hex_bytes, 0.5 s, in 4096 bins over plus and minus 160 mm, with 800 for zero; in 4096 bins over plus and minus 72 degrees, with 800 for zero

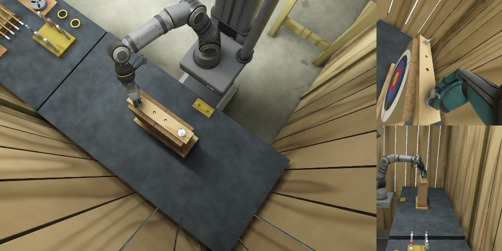R -198 959 293, -2 100 -5, 23 -4 -97, 11, tips 13 24 104, 19 47 106, 3 49 105. Base. Camera 1296, 0 98 19, 100 0 0

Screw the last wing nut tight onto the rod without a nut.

7EB7FF8328177DEB58FF08038197F3800800800800800800800800800
